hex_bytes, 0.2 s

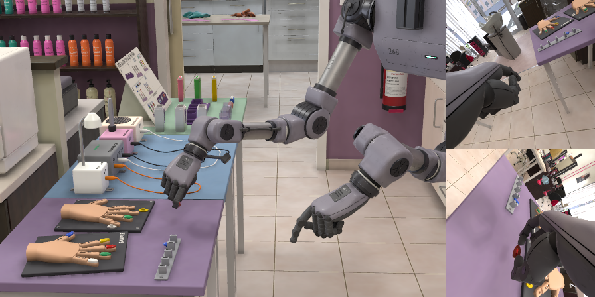R -145 689 1696, -35 93 10, -33 -3 -94, 11, tips 15 27 109, 22 61 109, 5 45 64, -12 43 57, -28 39 52. L 197 614 1291, -11 99 7, 98 9 19, 0, tips 27 -83 88, 26 -110 121, 5 -41 64, -11 -37 59, -27 -37 55. Base. Camera 739, -1 30 95, 100 2 0

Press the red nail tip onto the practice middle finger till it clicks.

8088018148026E380BFFF800800800800800800800800800800800800800800800800800800800800800FFF800800800800800800800800800800800800800800800800800800
